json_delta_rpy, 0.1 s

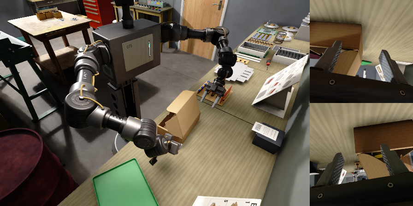R 574 -170 102, -15 67 -72, -96 -28 -6, 67. L 524 198 102, 5 -69 -72, 100 2 5, 69. Base. Camera 862 -543 776, -56 50 -66, 68 73 -1

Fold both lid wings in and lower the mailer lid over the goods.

{"right": {"position": {"x": 3.5, "y": 4.7, "z": 15.6}, "rotation": {"roll": 1.0, "pitch": -0.4, "yaw": 1.7}, "grip": 0.60}, "left": {"position": {"x": 5.7, "y": -1.6, "z": 16.5}, "rotation": {"roll": -0.8, "pitch": -1.0, "yaw": -1.8}, "grip": 0.60}}
